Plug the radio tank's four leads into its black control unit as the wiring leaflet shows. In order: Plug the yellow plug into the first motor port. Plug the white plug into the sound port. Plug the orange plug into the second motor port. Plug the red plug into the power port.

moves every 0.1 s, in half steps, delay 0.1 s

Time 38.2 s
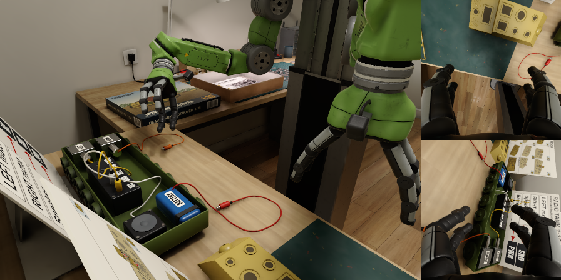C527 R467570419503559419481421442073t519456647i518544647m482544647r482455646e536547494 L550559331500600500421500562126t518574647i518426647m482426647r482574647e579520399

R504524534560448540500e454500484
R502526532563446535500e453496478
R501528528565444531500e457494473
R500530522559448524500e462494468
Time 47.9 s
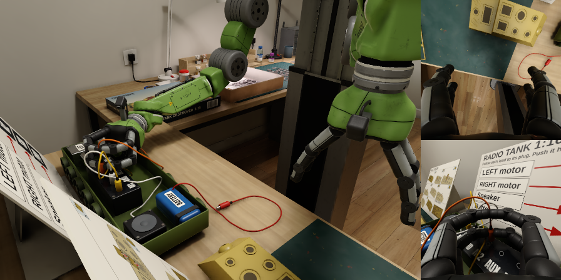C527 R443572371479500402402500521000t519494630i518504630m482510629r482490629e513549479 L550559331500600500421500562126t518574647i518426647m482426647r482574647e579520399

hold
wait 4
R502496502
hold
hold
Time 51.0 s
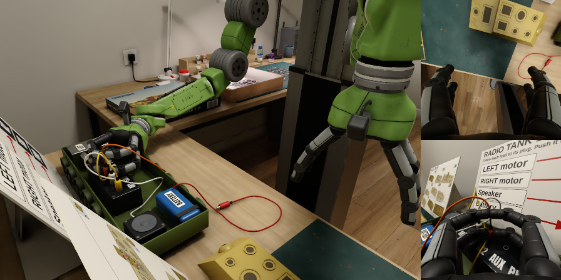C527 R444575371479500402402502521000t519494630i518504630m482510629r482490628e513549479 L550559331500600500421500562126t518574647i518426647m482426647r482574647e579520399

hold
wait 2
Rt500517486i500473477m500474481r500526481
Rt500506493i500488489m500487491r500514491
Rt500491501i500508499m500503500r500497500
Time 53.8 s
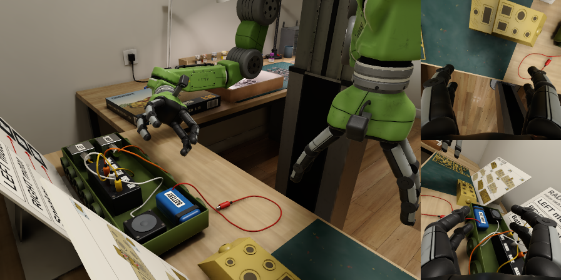C527 R480565381522523405425441469072t519456647i518544646m482544646r482456646e526550489 L550559331500600500421500562126t518574647i518426647m482426647r482574647e579520399

R562512470535448561500
R560516471537448560500
R556520472537450560500
R550524471539452558500
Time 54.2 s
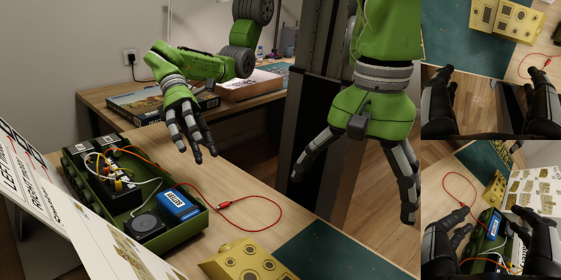C527 R495569375536559428476431431072t519456647i518544646m482544646r482456646e519547479 L550559331500600500421500562126t518574647i518426647m482426647r482574647e579520399

R546528473545454557500
R540532476549456556500e499470405
R533534480550460552500e511466403
R522532488548470540500e514464412
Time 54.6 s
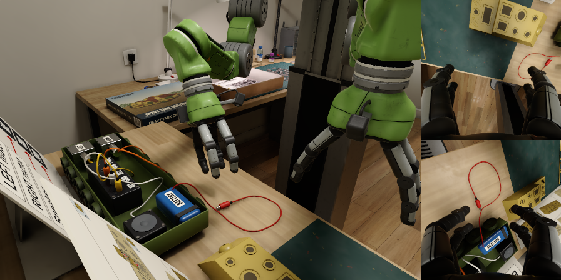C527 R505578369519593469534464413072t519456647i518544646m482544646r482456646e518540456 L550559331500600500421500562126t518574647i518426647m482426647r482574647e579520399

R511526496542478531500e513464428
R506518501530486519500e509474452
R503510504518492511500
R501506504
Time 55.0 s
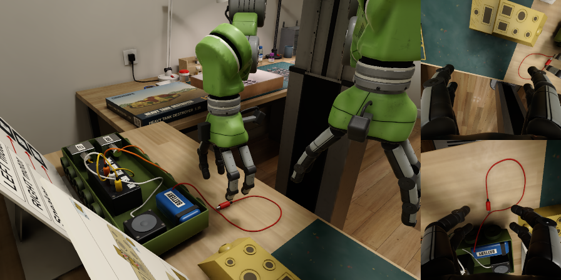C527 R507583368502600496551496414072t519456647i518544646m482544646r482456646e520534445 L550559331500600500421500562126t518574647i518426647m482426647r482574647e579520399

R501500504502500502500
hold
R500498502
hold
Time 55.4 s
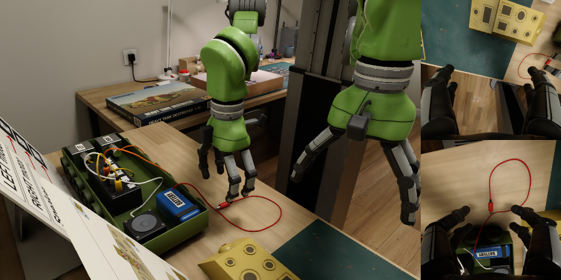C527 R507584368500600501552501415072t519456647i518544646m482544646r482456646e520533443 L550559331500600500421500562126t518574647i518426647m482426647r482574647e579520399

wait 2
R503502504t500505494i500494493m500494493r500506493
R507508505t500509489i500489485m500488485r500511485
R510512508t500512485i500489486m500488486r500511486
R510514508t500510489i500490491m500490491r500510491
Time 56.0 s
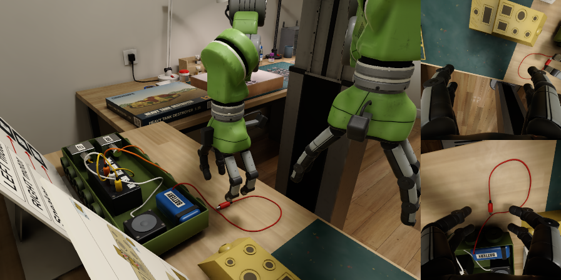C527 R507585369500600500552500415060t519461641i518537640m482537640r482463640e520534444 L550559331500600500421500562126t518574647i518426647m482426647r482574647e579520399

R510516508t500507495i500490497m500490497r500510497
R510518508i500490499m500494499r500510499
R510518508t500503499i500494499m500495499r500505499
R507518507t500505500i500495500m500495500r500504500
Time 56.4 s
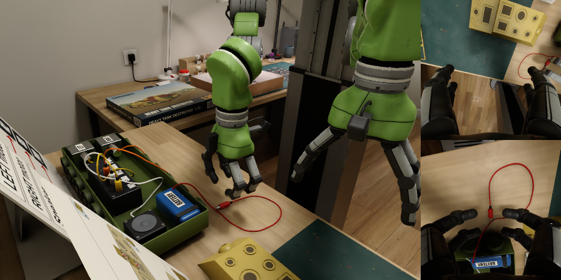C527 R509589370500600500552500414037t519472631i518524631m482525631r482476631e521535446 L550559331500600500421500562126t518574647i518426647m482426647r482574647e579520399

R507518507t500505500i500499500m500499500r500501500
R507518507t500507497i500492496m500492496r500509496
R507518505t500501500i500499500m500498500r500502500
R507520505t500501499i500497499m500497499r500503499
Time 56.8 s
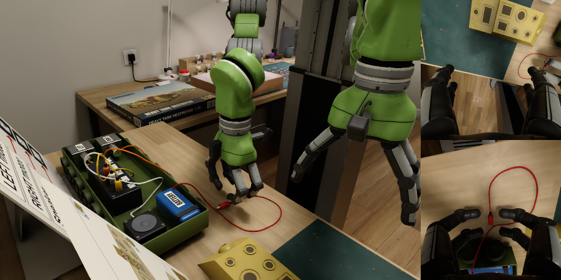C527 R511593371500600500552501414026t519478630i518520630m482521630r482480630e522537447 L550559331500600500421500562126t518574647i518426647m482426647r482574647e579520399

R505520505t500508497i500488495m500488495r500512495
R503518506t500502500i500502501m500501501r500498501
R505518505
R505520505
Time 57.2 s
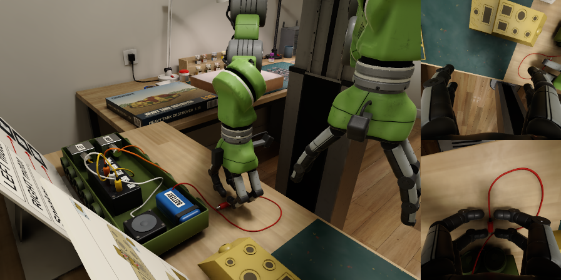C527 R512597371500600500552500414012t519483628i518512627m482513627r482488627e523538448 L550559331500600500421500562126t518574647i518426647m482426647r482574647e579520399

R503518504
R503514504
R501512504
R500508502
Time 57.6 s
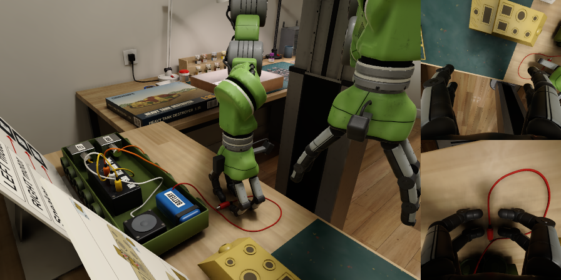C527 R513602372500600501552500414023t519480630i518519630m482519630r482481630e523538448 L550559331500600500421500562126t518574647i518426647m482426647r482574647e579520399

Rt500500501m500501501
Ri500501501
hold
Rt499499501m500502501r500499501
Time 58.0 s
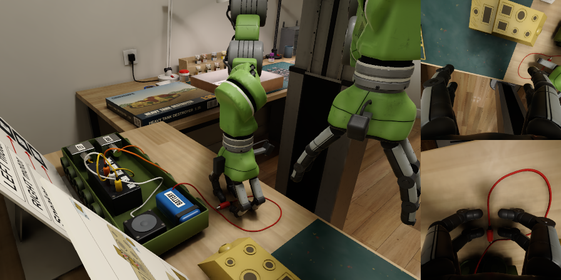C527 R513602372500600500552500415023t519481630i518519630m482519630r482481630e523538448 L550559331500600500421500562126t518574647i518426647m482426647r482574647e579520399

Rt499502501i500498501m500499501r500502501
Rt500505501i500496501m500496501r500504501
hold
Ri500495500m500495500r500505500
Rt500503500i500495500m500495500r500505500
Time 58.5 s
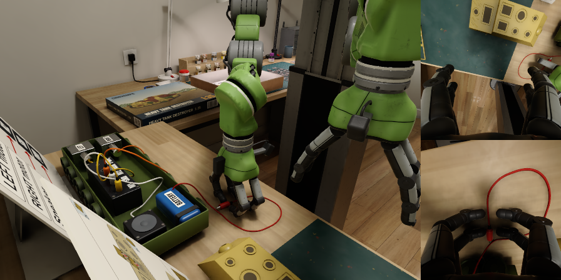C527 R513602371500600500552500415015t519485630i518516630m482516630r482484630e523538448 L550559331500600500421500562126t518574647i518426647m482426647r482574647e579520399

Rm500495500r500505500
R501506506t500503501i500496501m500496501r500505501
Rt500503501i500496501m500501501r500499501
Rt500503500i500495500m500501500r500499500
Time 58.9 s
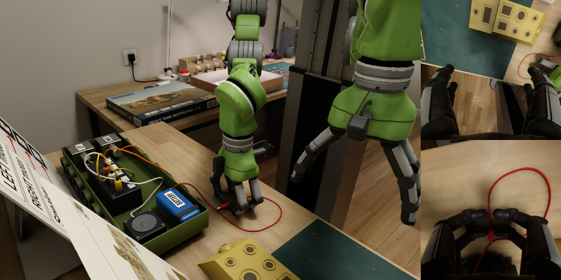C527 R512602371500600500552500415007t518488631i518511630m482512631r482487631e523538448 L550559331500600500421500562126t518574647i518426647m482426647r482574647e579520399

Rt500504500i500495500
Rt500504500i500495500
Ri500496501
Rt500503500i500495500
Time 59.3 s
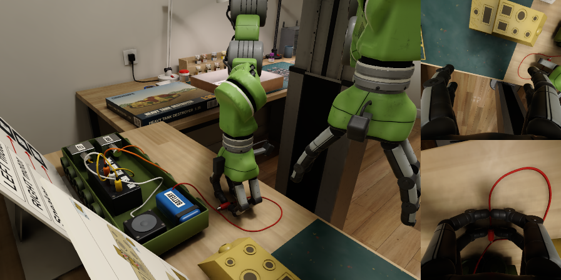C527 R513602371500600500552500415000t518492630i518506630m482513630r482486630e523538448 L550559331500600500421500562126t518574647i518426647m482426647r482574647e579520399

Rt500504500i500495500
Rt500500499i500499500m500499500r500501500
Rt500502498i500495497m500495498r500505498
Rt500504497i500493496m500493497r500507497
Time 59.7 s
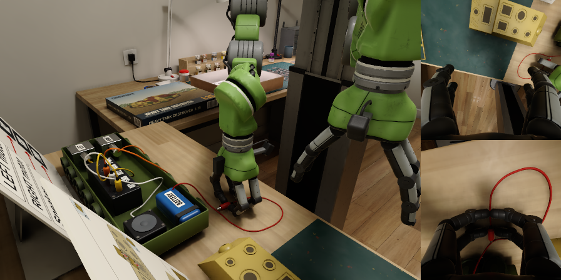C527 R513602371500600500552500414000t518492631i518506631m482513630r482486630e523538448 L550559331500600500421500562126t518574647i518426647m482426647r482574647e579520399

hold
hold
R499500506496500501500t500509495i500486492m500487493r500513493
R499492508490500502500t500516489i500477482m500477484r500523484
R497476509482500503500t500520484i500470473m500471476r500529476
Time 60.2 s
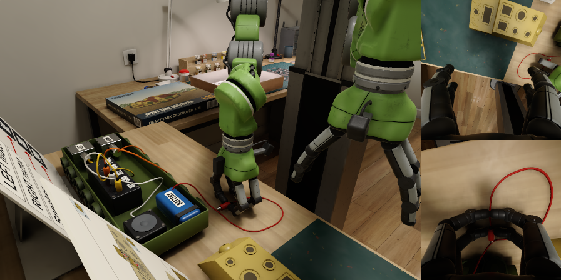C527 R513602371500600499552499414000t518492630i518505630m482511630r482488630e523539449 L550559331500600500421500562126t518574647i518426647m482426647r482574647e579520399

R496462509476504500500t500520483i500470472m500471476r500529476
R488454510468512490500
R478450512461522477500t500520484r500529477
R464446515455534465500
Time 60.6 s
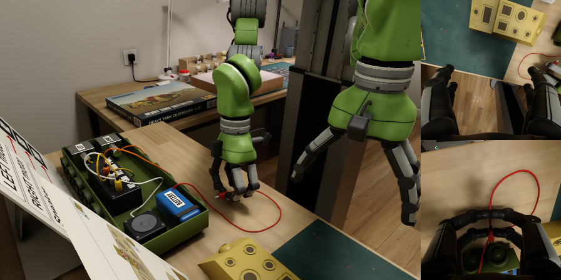C527 R511595372502598481548483414000t518494629i518504630m482510629r482489629e523543460 L550559331500600500421500562126t518574647i518426647m482426647r482574647e579520399

R452442517452542458500i500470473
R440444517453546454500
R432448518454548449500
R426454520456550447500
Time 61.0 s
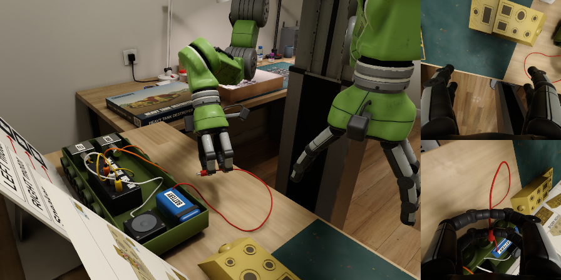C527 R502582375518583447511444418000t518494630i518504630m482510629r482489629e522548477 L550559331500600500421500562126t518574647i518426647m482426647r482574647e579520399

R420458519458552447500
R416464519460552446500
R414468520460552446500
R412474520460550446500
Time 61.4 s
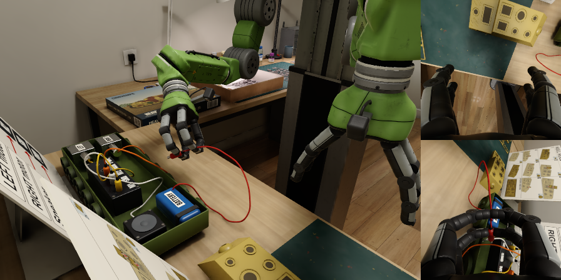C527 R485572378519553417458428444000t518494630i518504630m482510629r482489629e524549486 L550559331500600500421500562126t518574647i518426647m482426647r482574647e579520399

R410478520459550444500
R406482519459550444500
R402486520459550442500
R402492518461548440500
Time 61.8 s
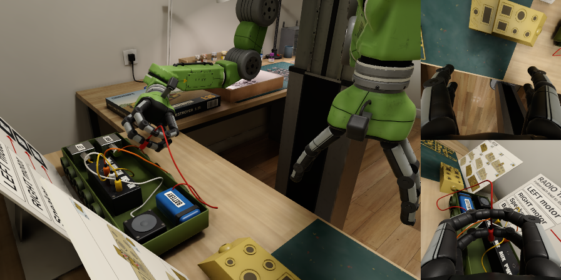C527 R464566381501521402418445488000t518494630i518504630m482510629r482489629e526551489 L550559331500600500421500562126t518574647i518426647m482426647r482574647e579520399

R403500514463546442500
R410512506468540449500
R423522500478530457500
R448524491489518472500
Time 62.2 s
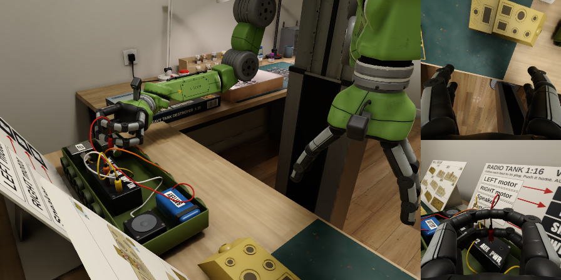C527 R443565384473500404405486527000t518494630i518504630m482510629r482489629e522551487 L550559331500600500421500562126t518574647i518426647m482426647r482574647e579520399

R471520487497508486500
R488512492501502496500
hold
hold
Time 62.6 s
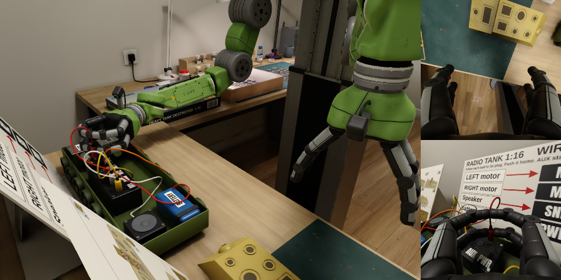C527 R434569382465500406406500535000t518494630i518504630m482510629r482489629e518551484 L550559331500600500421500562126t518574647i518426647m482426647r482574647e579520399

hold
hold
hold
hold
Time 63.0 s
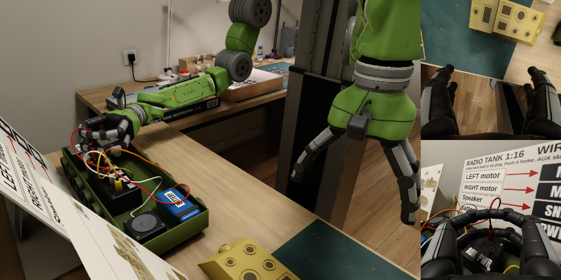C527 R434569382465500406406500535000t518494630i518504630m482510629r482489629e518551484 L550559331500600500421500562126t518574647i518426647m482426647r482574647e579520399

hold
hold
R503506504
R501512506
